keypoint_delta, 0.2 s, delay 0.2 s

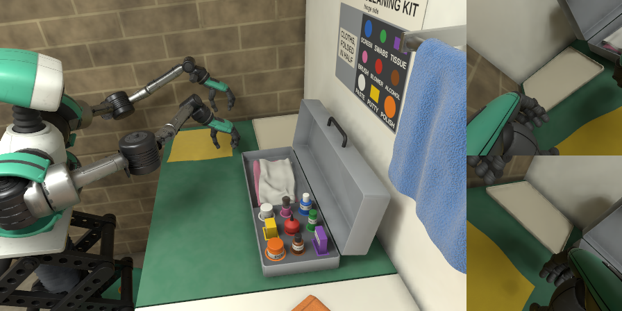R -94 651 1077, -1 100 2, 98 0 22, 40, tips 15 19 124, 21 74 126, 4 74 125, -12 74 122, -27 77 109. L -101 580 1254, 3 100 -3, -100 3 -5, 40, tips 15 -19 124, 21 -74 125, 4 -74 125, -13 -74 121, -27 -77 109. Base. Camera 707, -5 55 84, 100 10 0

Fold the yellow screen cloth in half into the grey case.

R500516515492500501502501501t500499500i500500500m500500500r500500499l500500500 L505514508490499500499502502t500500500i500499500r500500500l500500500
